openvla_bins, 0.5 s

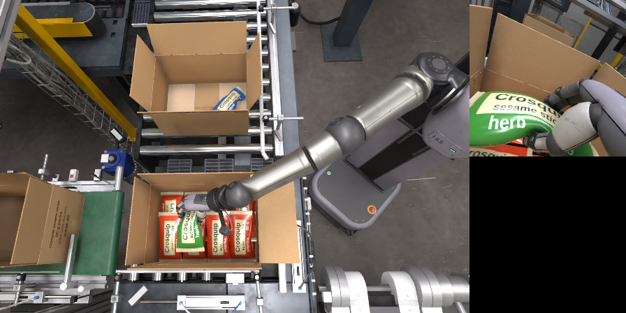R -135 181 842, -30 62 72, -93 -35 -8, 31, tips 13 13 105, 18 57 106, 3 57 105, -10 52 102. Camera 1095, -4 -31 -95

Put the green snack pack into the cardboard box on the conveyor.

127 125 121 128 128 128 88 128 128 128 128 128 128 128 128 128 128 128 128
